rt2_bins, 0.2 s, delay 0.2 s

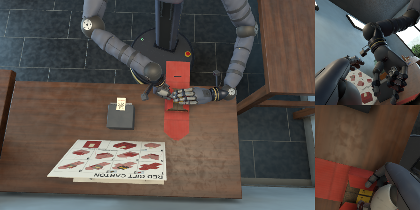R 487 204 66, 7 82 -58, -6 -57 -82, 19, tips 15 22 124, 15 69 125, 6 44 74, -10 40 66, -22 39 60. L 481 243 106, 42 -76 -50, -24 44 -86, 96, tips 15 24 116, 21 -118 117, 4 -118 118, -12 -119 114, -28 -116 94. Camera 777 234 1075, -23 -8 -97, -33 94 0

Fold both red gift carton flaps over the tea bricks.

0 128 128 128 128 128 128 199 128 128 128 127 129 128 128 128 128 128 128 128 128 128 128 135 129 127 141 140 123 0 128 128 128 128 128 128 128 128 128 128 128 128 128 128 128
